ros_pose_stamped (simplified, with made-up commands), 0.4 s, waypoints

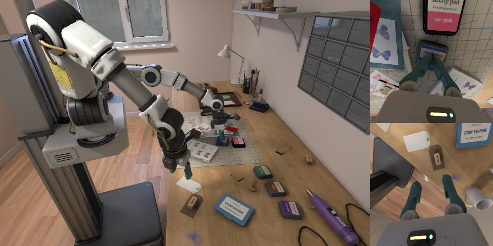R 303 -374 178, 13 12 -98, 67 -74 0, 42. L 600 -69 35, 15 -9 -99, -52 -86 0, 0. Camera 203 -833 627, 22 83 -51, 96 -29 -5
right_pose: {position: {x: 0.3030, y: -0.3744, z: 0.1778}, orientation: {x: -0.930, y: -0.358, z: -0.082, w: 0.033}}
right_gripper: {position: 0.0423}
left_pose: {position: {x: 0.6000, y: -0.0685, z: 0.0345}, orientation: {x: 0.960, y: -0.267, z: 0.083, w: 0.024}}
left_gripper: {position: 0.0000}

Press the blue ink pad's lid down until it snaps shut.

right_pose: {position: {x: 0.3028, y: -0.3743, z: 0.1779}, orientation: {x: -0.930, y: -0.358, z: -0.082, w: 0.033}}
left_pose: {position: {x: 0.5988, y: -0.0681, z: 0.0244}, orientation: {x: 0.960, y: -0.267, z: 0.083, w: 0.024}}
